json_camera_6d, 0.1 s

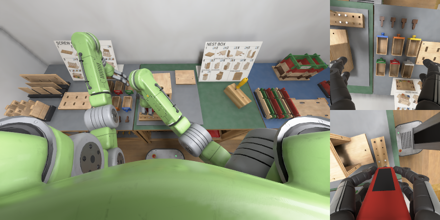R -88 -10 653, 1 42 91, -17 90 -41, 34, tips 19 -25 146, 18 26 145, -18 27 146, -18 -23 145. L -313 -159 670, 1 42 91, -100 6 -2, 126, tips 18 89 137, 18 -89 137, -18 -89 137, -18 89 136. Base. Head 0 65. Camera 785, 0 -42 -91
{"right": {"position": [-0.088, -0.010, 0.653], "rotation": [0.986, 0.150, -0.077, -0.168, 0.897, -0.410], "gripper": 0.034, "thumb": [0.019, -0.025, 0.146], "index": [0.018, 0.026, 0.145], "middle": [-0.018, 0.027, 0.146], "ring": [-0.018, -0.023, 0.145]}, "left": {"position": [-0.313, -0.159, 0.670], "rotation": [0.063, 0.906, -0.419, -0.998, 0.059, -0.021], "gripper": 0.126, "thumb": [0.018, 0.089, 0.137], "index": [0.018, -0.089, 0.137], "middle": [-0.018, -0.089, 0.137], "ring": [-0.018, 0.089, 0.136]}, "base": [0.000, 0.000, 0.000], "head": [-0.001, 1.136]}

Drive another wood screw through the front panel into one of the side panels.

{"right": {"position": [-0.088, -0.011, 0.652], "rotation": [0.986, 0.150, -0.076, -0.168, 0.897, -0.410], "gripper": 0.019, "thumb": [0.018, 0.015, 0.125], "index": [0.019, -0.027, 0.110], "middle": [-0.018, -0.027, 0.111], "ring": [-0.018, 0.027, 0.112]}, "left": {"position": [-0.313, -0.159, 0.670], "rotation": [0.063, 0.906, -0.419, -0.998, 0.059, -0.022], "gripper": 0.126, "thumb": [0.018, 0.089, 0.137], "index": [0.018, -0.089, 0.136], "middle": [-0.018, -0.090, 0.136], "ring": [-0.018, 0.090, 0.137]}, "base": [0.000, 0.000, 0.000], "head": [0.000, 1.135]}
